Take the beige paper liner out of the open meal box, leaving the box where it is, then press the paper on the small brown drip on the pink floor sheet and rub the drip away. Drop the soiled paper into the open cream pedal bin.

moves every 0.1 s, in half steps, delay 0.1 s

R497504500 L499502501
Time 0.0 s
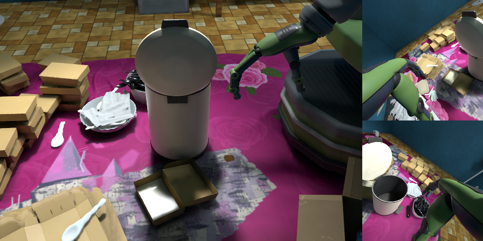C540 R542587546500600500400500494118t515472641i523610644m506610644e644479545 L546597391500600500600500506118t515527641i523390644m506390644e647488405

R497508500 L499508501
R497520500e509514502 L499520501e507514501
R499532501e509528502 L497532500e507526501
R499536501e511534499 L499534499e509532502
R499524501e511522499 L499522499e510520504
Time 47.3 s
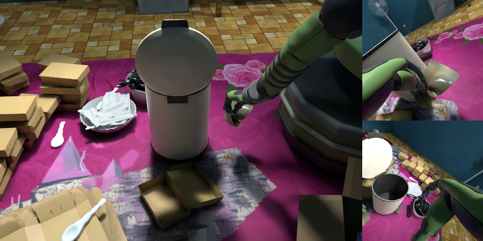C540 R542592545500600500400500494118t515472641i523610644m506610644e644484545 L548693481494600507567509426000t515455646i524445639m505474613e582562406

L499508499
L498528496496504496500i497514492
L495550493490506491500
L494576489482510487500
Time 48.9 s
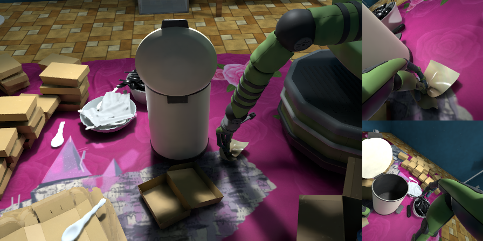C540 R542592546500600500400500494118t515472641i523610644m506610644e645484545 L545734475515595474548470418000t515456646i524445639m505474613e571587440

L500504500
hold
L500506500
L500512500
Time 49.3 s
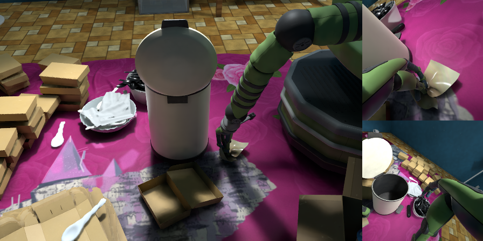C540 R542592546500600500400500494118t515472641i523610644m506610644e645484545 L545735475515595474549470418000t515456646i524445639m505474613e571588440

L500516500
L500512500
L499504499
hold
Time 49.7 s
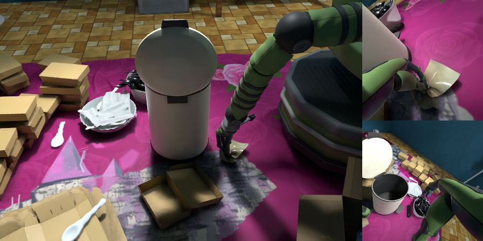C540 R542592546500600500400500494118t515472641i523610644m506610644e645484545 L545736475515595474549470418000t515456646i524445639m505474613e571589440

L496502502
L482506508
L468508515
L464508511
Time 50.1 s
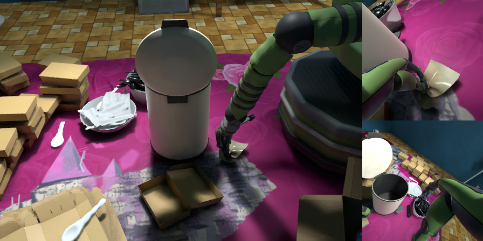C540 R542592546500600500400500494118t515472641i523610644m506610644e645484545 L543736476515595474549470418000t515456646i524445639m505474613e571590441

L476508503
L502508489
L530508481
L552508474
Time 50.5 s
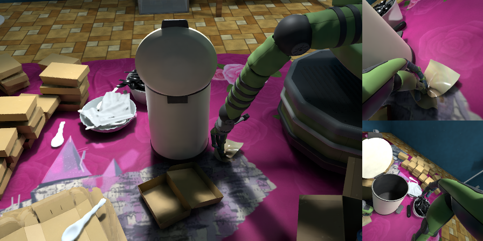C540 R542592546500600500400500494118t515472641i523610644m506610644e645484545 L541737475515595474549470418000t515456646i524445639m505474613e572591440

L560506475
L550506483
L532506494
L502506507
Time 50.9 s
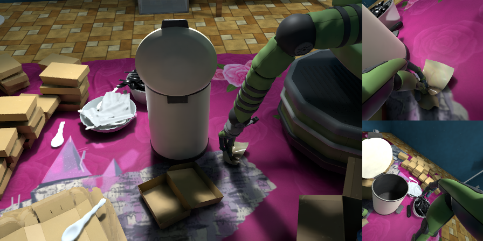C540 R542592546500600500400500494118t515472641i523610644m506610644e644484545 L549737472515596474549470418000t515456646i524445639m505474613e572589437

L475506516
L452506521
L436506523i497514492
L440506516
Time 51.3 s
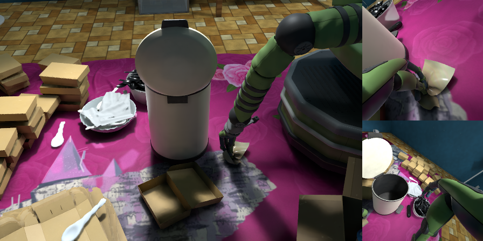C540 R542592545500600500400500494118t515472641i523610644m506610644e644484545 L546737474515595474548470418000t515458646i524447639m505474613e572591440

L455506508
L480504495t504483498i496514492
L512504487t504486498
L534504477t504483497
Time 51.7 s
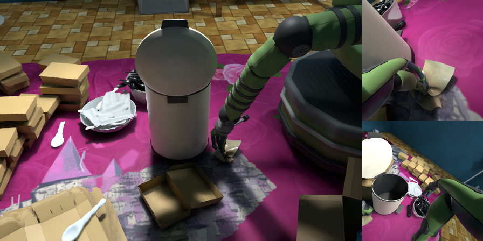C540 R542592546500600500400500494118t515472641i523610644m506610644e644484545 L540737475515595474548470418000t516457646i524446639m505474613e572592440

L554506473t504488498
L558506477i497514492
L549506487t504489498
L523506499
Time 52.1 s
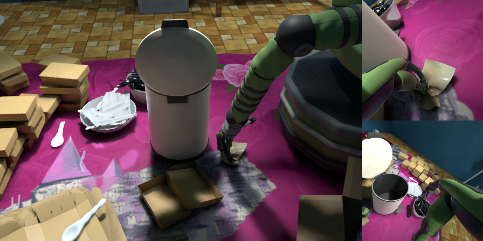C540 R542592546500600500400500494118t515472641i523610644m506610644e644484545 L547737472515596474549470418000t515457646i524446639m505474613e572589437

L496506510
L467506522
L448506528i496514492
L438506528i496514492
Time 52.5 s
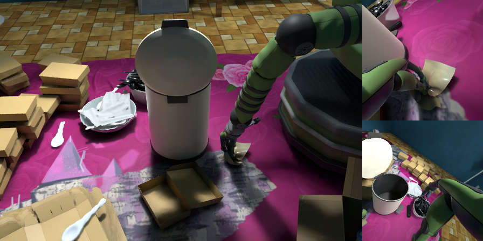C540 R542592545500600500400500494118t515472641i523610644m506610644e645484545 L547737473515595474548470418000t516459646i524448638m505475613e572590439

L444506520
L465504506
L490504496i496514492
L523504486
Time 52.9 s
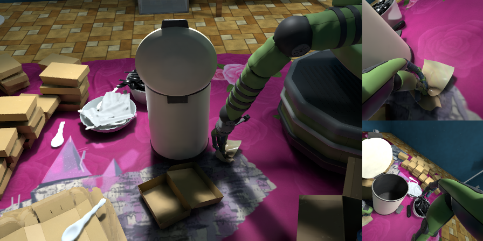C540 R542592546500600500400500494118t515472641i523610644m506610644e644484545 L539737476516595474548470418000t515459646i524448638m505475613e572592441

L546504479
L560506478
L557506484
L539506495
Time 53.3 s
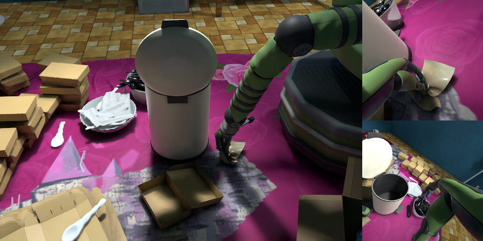C540 R542592546500600500400500494118t515472641i523610644m506610644e644484545 L546737473515596474549470418000t514459646i523447638m505475613e572590438

L516506506
L485506519
L462506528
L442506532
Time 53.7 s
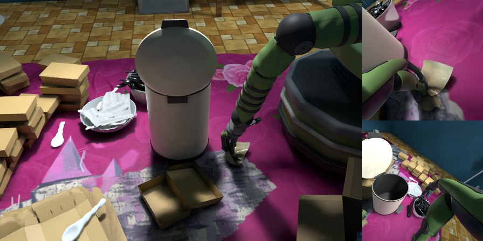C540 R542592545500600500400500494118t515472641i523610644m506610644e644484545 L549738473515595474549470418000t514460646i523448638m505475613e571590440

L438506528
L451504515i497514492
L472504504
L502504491
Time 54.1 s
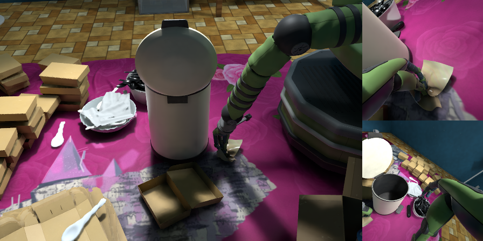C540 R542592546500600500400500494118t515472641i523610644m506610644e644484545 L540737477515595474548470418000t514460646i522448638m505475613e572592442

L532504485
L550506480
L559506483
L548506489
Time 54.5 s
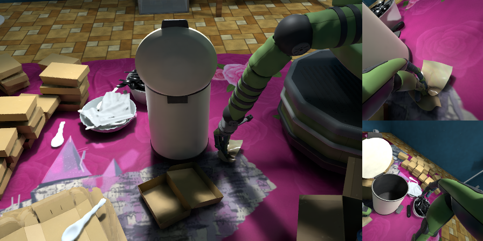C540 R542592546500600500400500494118t515472641i523610644m506610644e644484545 L545737475515596474549470418000t514459646i522448638m505475613e571590440

L531506498
L503506511
L480506520
L460506526
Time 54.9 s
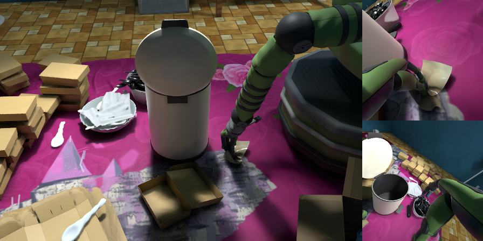C540 R542592545500600500400500494118t515472641i523610644m506610644e644484545 L549738474515595474549470418000t514460646i522448638m505475613e571589440

L449506527
L452506521
L461504514i498514492
L473504506
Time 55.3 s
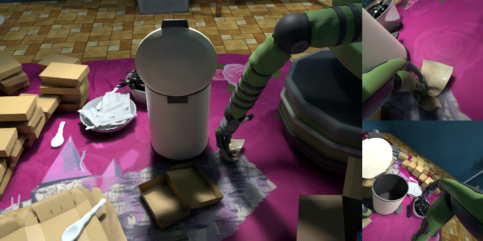C540 R542592546500600500400500494118t515472641i523610644m506610644e644484545 L543738478516595474548470418000t514460646i522449638m505475613e571592443

hold
hold
hold
hold
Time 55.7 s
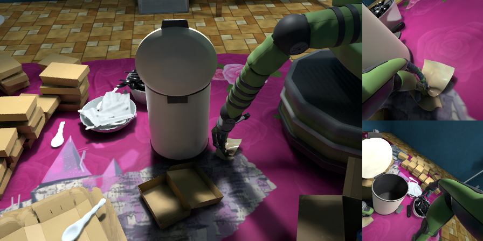C540 R542592546500600500400500494118t515472641i523610644m506610644e644484545 L541738479515595474548470418000t515460646i523449638m505475613e571592443

hold
L507506495
L518506489
L533506484
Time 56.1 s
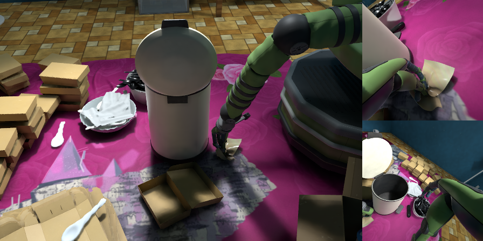C540 R542592546500600500400500494118t515472641i523610644m506610644e644484545 L541737478515595474549470418000t515460646i523448639m505475613e571592443

L546506482
L547506486
L541506491
L520506502
